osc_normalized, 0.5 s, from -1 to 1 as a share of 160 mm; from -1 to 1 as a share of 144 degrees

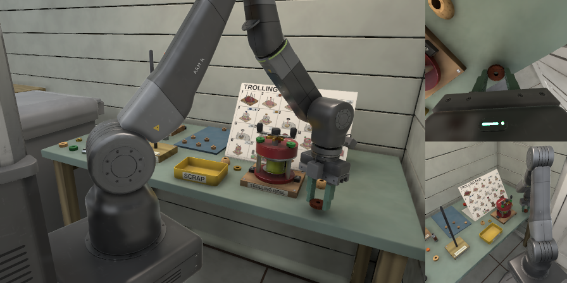R 460 -249 33, 0 -1 -100, -23 -97 1, 38. Base. Camera -208 -483 417, 70 63 -33, 67 -74 2

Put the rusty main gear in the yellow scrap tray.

[-0.196, 0.291, 0.445, 0.001, 0.000, 0.046, 1.00, 0.000, 0.000, 0.000]
